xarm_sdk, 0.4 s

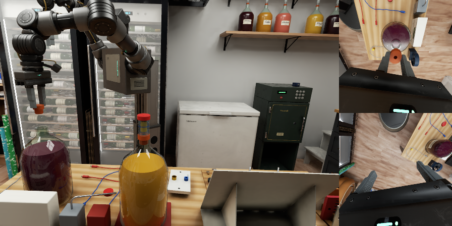R 451 -76 650, 0 0 -100, 0 100 0, 110. L 580 360 406, 0 0 -100, 78 63 0, 30. Base. Camera 649 1229 572, -61 -76 -25, -78 62 3
right.set_servo_cartesian([451.0, -75.6, 649.8, 180.0, 0.0, -180.0])
right.set_gripper_position(850)
left.set_servo_cartesian([579.6, 360.3, 406.0, -179.9, -0.1, 129.0])
left.set_gripper_position(230)
base.move(0.0, 0.0, 0.0)

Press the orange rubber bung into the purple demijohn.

right.set_servo_cartesian([450.8, -75.4, 649.9, 180.0, 0.0, -180.0])
left.set_servo_cartesian([578.4, 364.2, 388.2, -179.8, -0.1, 129.0])
left.set_gripper_position(154)
